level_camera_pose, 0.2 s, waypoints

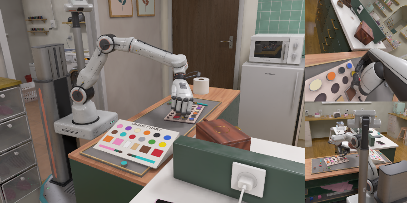R 143 505 1200, -11 99 -1, 12 0 -99, 0, tips 24 52 155, 26 79 157, 9 62 106, -14 57 94, -30 55 85. Base. Camera 535, -1 33 95, 100 4 0
R536626550489599499512500401000t500500500i500500500m500500500r500500500l500500500 B500500500

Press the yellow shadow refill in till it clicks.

R536627550499600500512500401000t500504500i501496500
